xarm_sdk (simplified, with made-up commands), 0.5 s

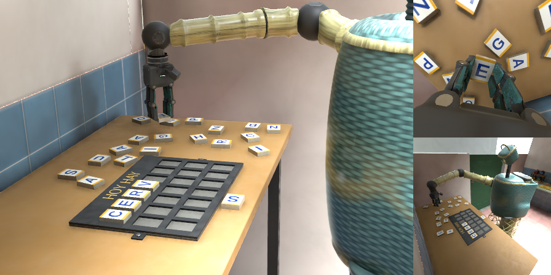R 835 -91 66, 1 0 -100, 33 94 0, 39. Base. Camera -321 1038 508, 62 -72 -31, -76 -65 -3
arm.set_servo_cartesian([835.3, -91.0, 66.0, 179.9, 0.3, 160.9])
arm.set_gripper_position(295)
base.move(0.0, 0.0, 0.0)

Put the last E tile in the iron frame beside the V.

arm.set_servo_cartesian([763.1, -11.2, 67.9, 179.8, 0.0, 122.7])
arm.set_gripper_position(251)
